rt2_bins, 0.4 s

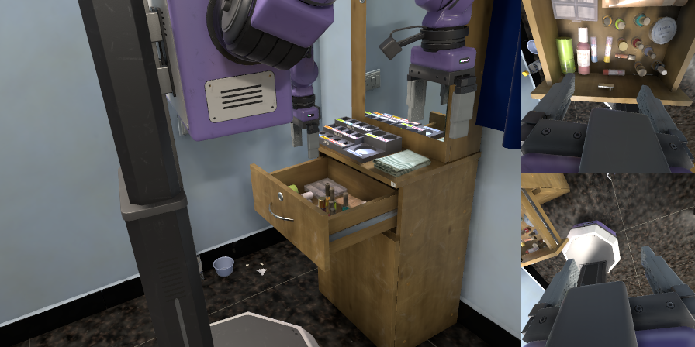R 366 -214 919, 0 0 -100, 0 -100 0, 94. L 323 248 726, 0 0 -100, 2 -100 0, 94. Base. Camera -116 -764 1159, 26 87 -41, 94 -33 -9

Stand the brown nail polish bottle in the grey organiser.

0 128 128 128 128 128 128 0 116 105 113 128 128 145 0 128 128 128
